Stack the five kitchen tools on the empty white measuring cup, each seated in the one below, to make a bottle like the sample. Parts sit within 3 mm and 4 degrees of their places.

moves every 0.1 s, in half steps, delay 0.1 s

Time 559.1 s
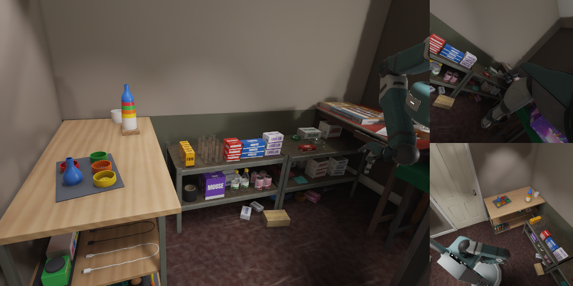C523 R671612484504588548517452586096t515488623i521606624m504606625e677515495

hold
R494506504500498500500
R487514510500494500500
R474526518498488499500
R457538526496482500500
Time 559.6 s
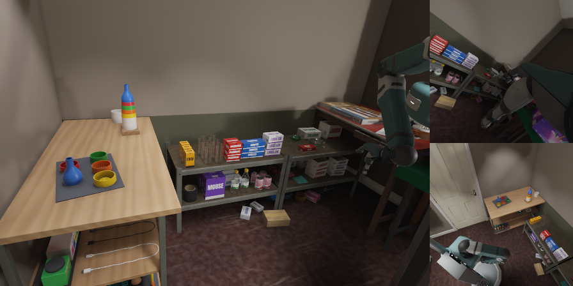C523 R668615486502588547513453587096t515488623i521606624m504606625e673516495

R439544530496476500500
R421544527494470500500
R409536518492466499500
R405526508492464499500
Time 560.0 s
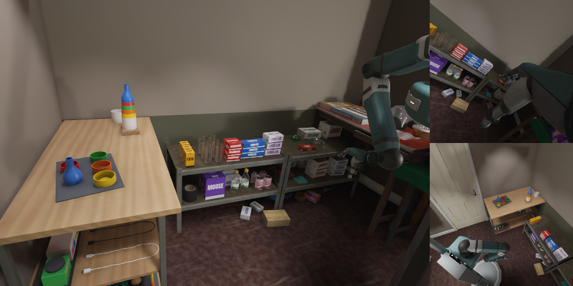C523 R654624491494590544496456590096t515488623i521606624m504606625e660517496

R402516498494464500500
R401506489494464500500
R401498478494464498500
R402492470494464498500
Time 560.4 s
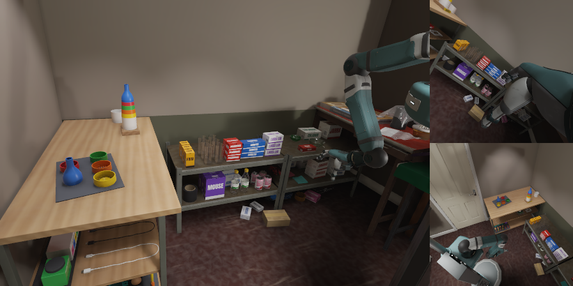C523 R633627490485592536472461587096t515488623i521606624m504606625e639515492

R405486463493464497500
R406480454493464497500
R411478448494466498500
R413474442494466498500
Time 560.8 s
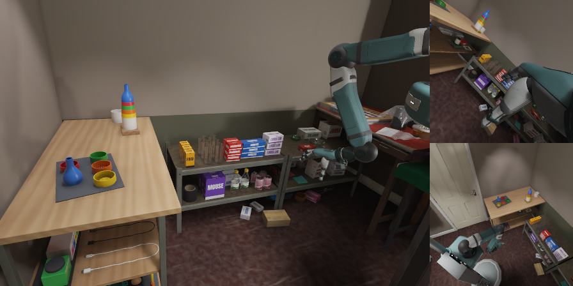C523 R612623481479594527448466578096t515488623i521606624m504606625e618508484

R417472437495466496500
R421470434495466496500
R425468428495466496500
R431466424495466496500
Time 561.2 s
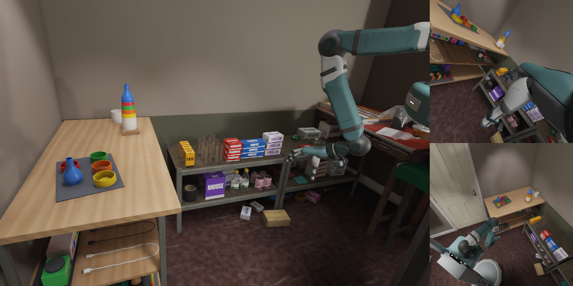C523 R595617467476595518428470563096t515488623i521606624m504606625e601498471

R436466421496468494500
R439464420496468494500
R442462417497468497500
R446462412497468497500
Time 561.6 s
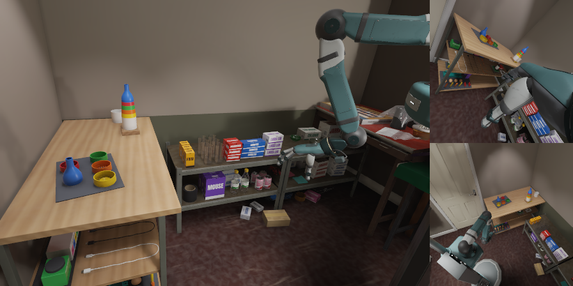C523 R581609450477597510414475544096t515488623i521606624m504606625e589486453

R452462410498468495500
R457462408498470495500
R462462406498470495500
R465462404498470495500
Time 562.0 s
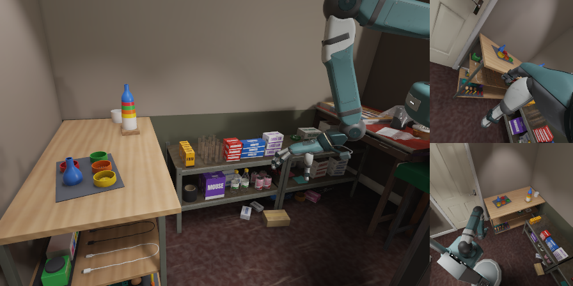C523 R570600428480598503404479520096t515488623i521606624m504606625e584470429

R469460404498470495500
R473460404498472495500
R479460401500472494500
R481460400500472494500
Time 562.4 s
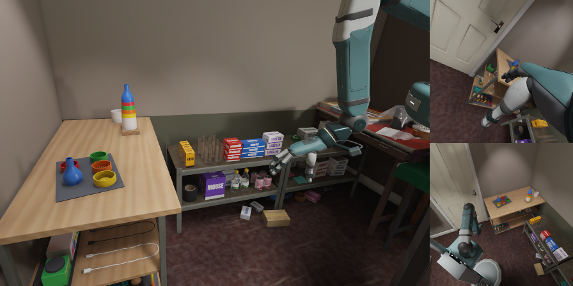C523 R565592407484599499401484498096t515488623i521606624m504606625e587457412

R486462400500472496500
R489462397500472496500
R493462396500474496500
R497462398500474496500
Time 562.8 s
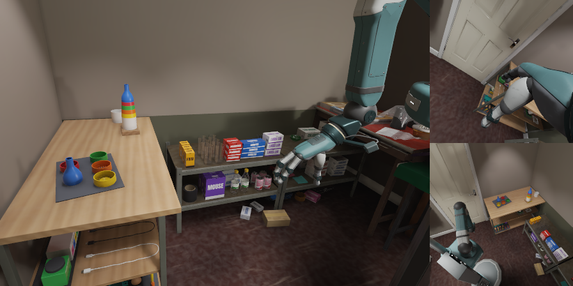C523 R562584388488599497403487480096t515488623i521606624m504606625e593449401

R502462397500474496500
R504462396501474496500
R509462396502474494500
R513464396502476494500
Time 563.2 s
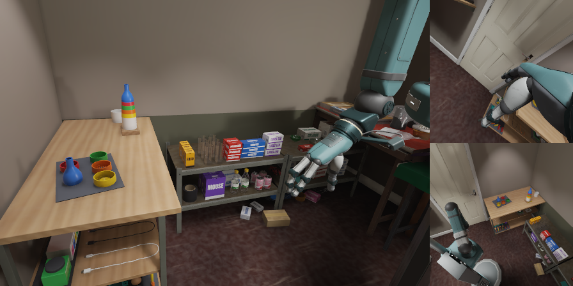C523 R563576367491600497408491461096t515488623i521606624m504606625e602440389

R517464397500476496500
R519464398501478496500
R522466399501478496500
R525466398501478496500
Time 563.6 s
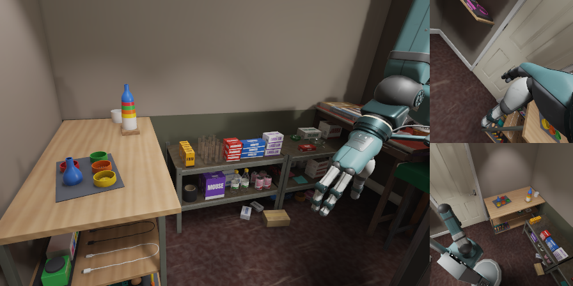C523 R567567342496600497418495444096t515488623i521606624m504606625e615433380

R527468399501478496500
R529468400501478498500
R533468399501480498500
R535470400501480496500
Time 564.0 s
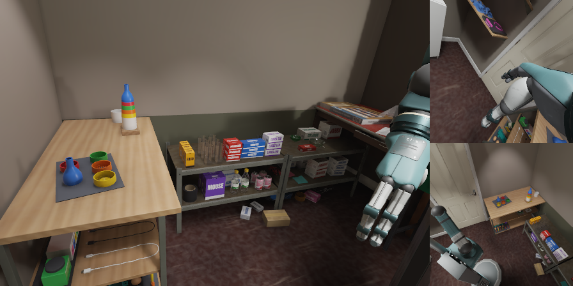C523 R573560321498600498428498431096t515488623i521606624m504606625e622431373

R533474410501482496500
R528478423501486498500
R520486443501490498500
R514492465501494498500
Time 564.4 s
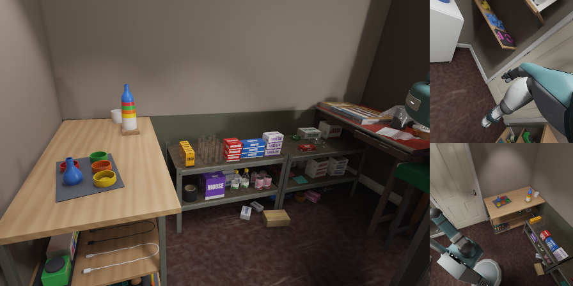C523 R578556306500600500436500424096t515488623i521606624m504606625e626431369

R509496482500496500500
hold
R503500499
hold
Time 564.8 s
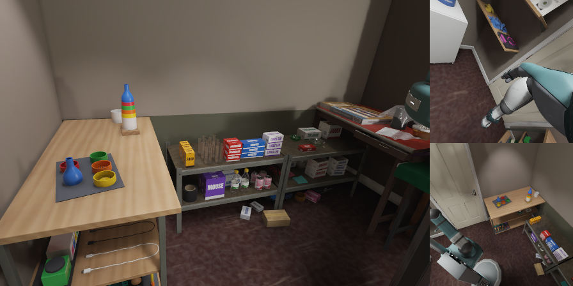C523 R579555302500600500437500422096t515488623i521606624m504606625e627432368

hold
B502500500
B506500499
B511500498
B517500497
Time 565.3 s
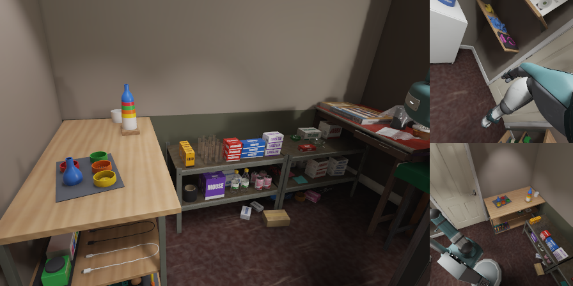C523 R578555303500600500437500422096t515488623i521606624m504606625e625432369

B524500496
B530500494
B534500493
B539500493
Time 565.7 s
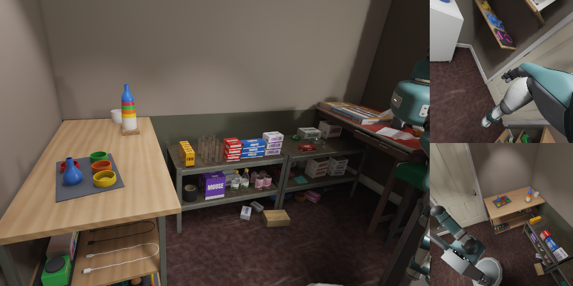C523 R567555310500600500436500423096t515488623i521606624m504606625e614432377

B544500492
B549500491
B553499490
B557499490
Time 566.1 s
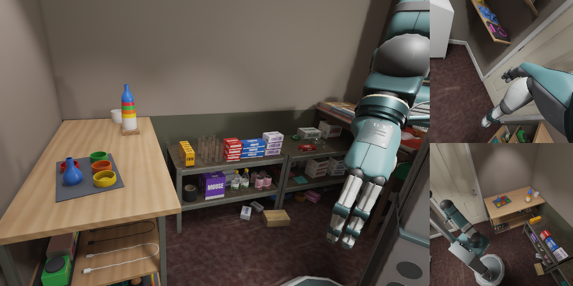C523 R550555322500600500435500424096t515488623i521606624m504606625e601432386

B561499491
B564500491
B566499490
B568499488
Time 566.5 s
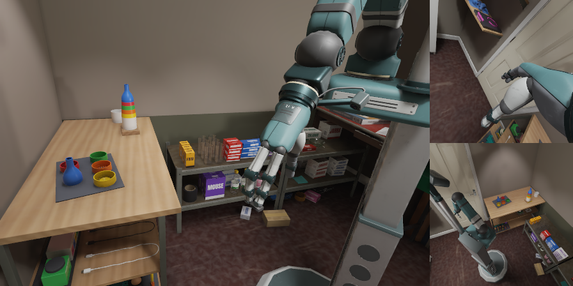C523 R525555340500600500432500426096t515488623i521606624m504606625e578432402

B571499488
B572499489
B573499488
B573499488
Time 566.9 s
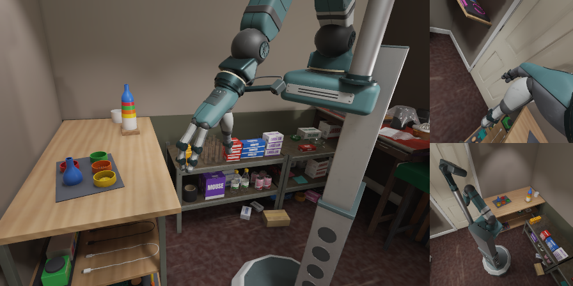C523 R497555363500600500430500429096t515488623i521606624m504606625e551432423

B572499488
B571499488
B571499489
B570499489
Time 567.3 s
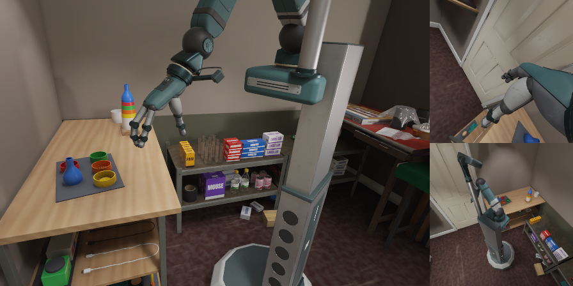C523 R468555387500600500427500432096t515488623i521606624m504606625e525432445

B568499489
B565499489
B561500490
B558500491
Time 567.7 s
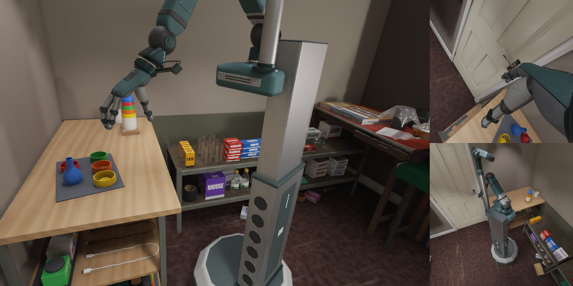C523 R442555411500600500425500434096t515488623i521606624m504606625e501432467

B555500490
B551500490
B547500491
B542500492
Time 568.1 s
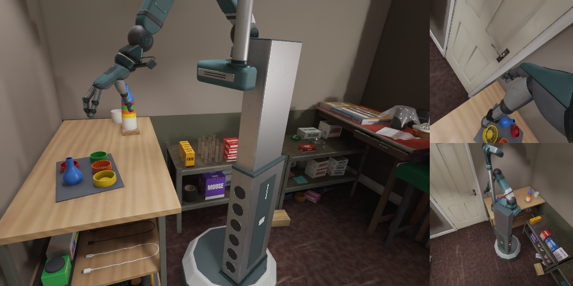C523 R420555432500600500423500437096t515488623i521606624m504606625e479432488

B536500494
B531500495
B526500495
B521500496
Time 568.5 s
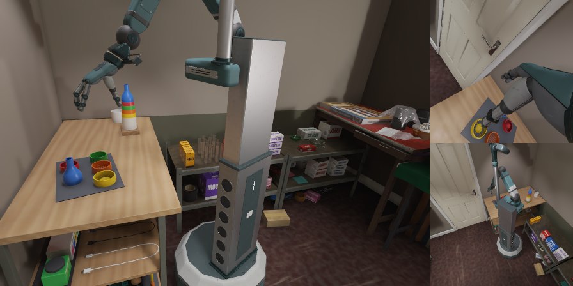C523 R407555445500600500422500438096t515488623i521606624m504606625e468432499

B515500497
B509500498
hold
hold
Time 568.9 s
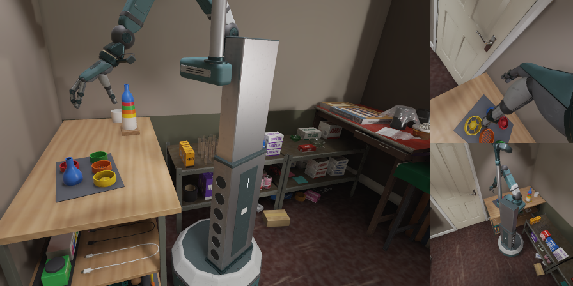C523 R403555450500600500421500439096t515488623i521606624m504606625e465432503

hold
B502500496
B505500485
B509500471
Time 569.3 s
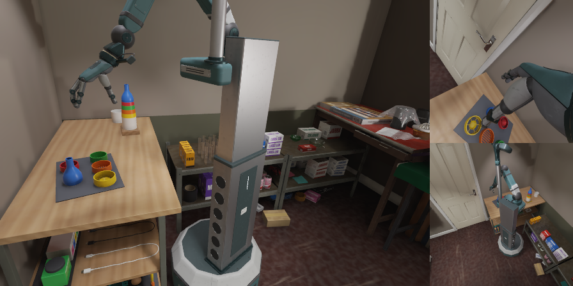C523 R402555451500600500421500439096t515488623i521606624m504606625e465432503

R499500504 B513499457
R499500504 B516499445
B519499437
B521499431
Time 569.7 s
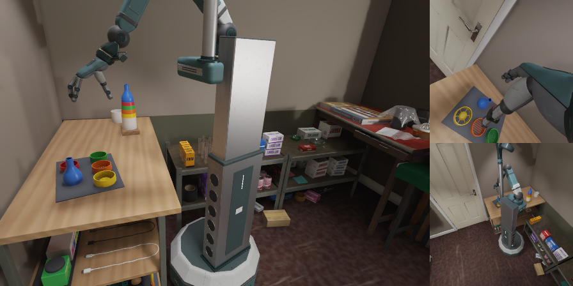C523 R390555470500600500414500449096t515488623i521606624m504606625e458432515

B522498428
R501498503 B522498428
B521499433
B518499440
